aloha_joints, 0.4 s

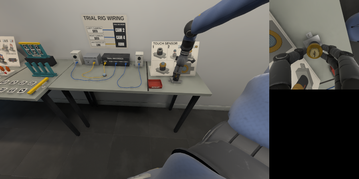R joints -22 133 -8 106 -45 28 2, 617 -673 67, 0 0 -100, -53 85 0, 42, tips 0 -33 176, 15 31 177, -15 31 178. Torso joints 576. Base. Camera 130 -44 548, 67 -31 -68, -43 -90 0
[-0.378, 2.313, -0.145, 1.858, -0.788, 0.488, 0.031, 0.27, 0.000, -0.033, 0.176, 0.015, 0.031, 0.177, -0.015, 0.031, 0.178, 0.576, 0.000, 0.000, 0.000]

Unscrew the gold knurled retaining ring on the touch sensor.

[-0.397, 2.413, -0.242, 1.877, -0.618, 0.515, -0.729, 0.18, 0.000, -0.014, 0.170, 0.015, 0.019, 0.174, -0.015, 0.018, 0.174, 0.577, 0.000, 0.000, 0.000]
